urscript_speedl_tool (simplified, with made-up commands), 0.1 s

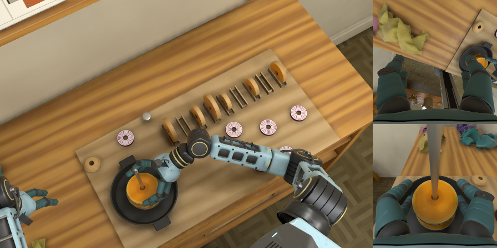R -153 1312 351, -76 47 -45, -51 0 86, 83, tips 19 -50 131, 19 50 131, -19 51 131, -19 -51 131. L -400 1115 222, 0 100 0, 62 0 78, 112, tips 19 66 131, 19 -66 131, -19 -66 131, -19 66 131. Base. Camera 1408, -2 92 39, 100 2 0

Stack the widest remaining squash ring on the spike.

right: speedl(in_tool([0.000, 0.000, 0.000, 0.00, 0.00, 0.00]), a=5)
right: rq_move(65)
right: set_thumb([0.000, 0.000, 0.000])
right: set_index([0.000, 0.000, 0.000])
right: set_middle([0.000, 0.000, 0.000])
right: set_ring([0.000, 0.000, 0.000])
left: speedl(in_tool([0.000, 0.000, 0.000, 0.00, 0.00, 0.00]), a=5)
left: rq_move(0)
left: set_thumb([0.000, 0.000, 0.000])
left: set_index([0.000, 0.000, 0.000])
left: set_middle([0.000, 0.000, 0.000])
left: set_ring([0.000, 0.000, 0.000])
set_base([0.000, 0.000, 0.00])
